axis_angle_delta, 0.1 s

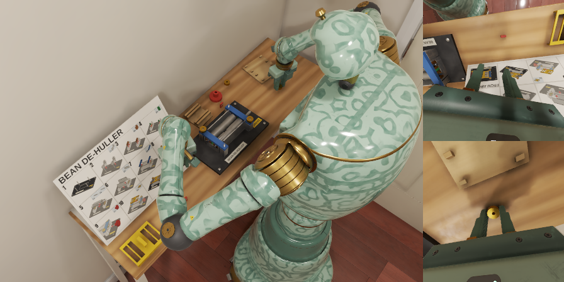R 370 -327 19, 0 -1 -100, -26 -97 1, 25. L 369 272 137, 0 0 -100, 35 94 0, 40. Base. Camera -138 708 1286, 36 -42 -83, -76 -65 0

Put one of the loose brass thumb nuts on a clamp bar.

right position: 0.0 0.2 3.1; rotation: 0.60 -0.80 -0.08 0.1; gripper: 1.9
base: 0.0 0.0 0.0
